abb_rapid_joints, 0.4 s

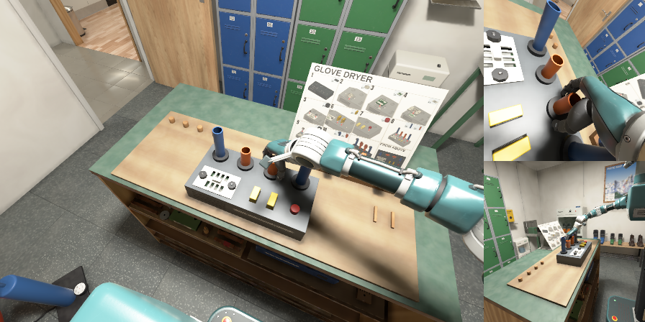R joints 75 24 -96 96 52 -49 41, 534 99 106, -2 1 -100, 72 70 -1, 57, tips 15 10 125, 24 82 126, 7 82 125, -10 43 56, -22 41 52. Torso joints 807. Base. Camera 124 28 662, 56 25 -79, 40 -92 0
MoveAbsJ [74.9,23.6,-95.6,96.1,52.5,-49.0,40.7], vmax, fine, tool0;
g_MoveTo 57.3;
Set_thumb [15.5,9.5,124.6];
Set_index [24.0,81.6,125.9];
Set_middle [6.7,82.1,125.4];
Set_ring [-10.5,42.6,56.4];
Set_little [-22.5,41.1,51.7];
Set_torso [807.3];
Set_base [0.0,0.0,0.0];

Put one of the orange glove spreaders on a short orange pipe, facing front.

MoveAbsJ [84.0,26.5,-92.8,100.2,63.5,-53.7,37.1], vmax, fine, tool0;
g_MoveTo 67.5;
Set_thumb [15.5,5.5,124.6];
Set_index [23.9,87.5,125.8];
Set_middle [6.6,87.2,125.4];
Set_ring [-10.4,40.7,61.1];
Set_little [-21.5,39.1,56.7];
Set_base [0.0,0.2,0.0];
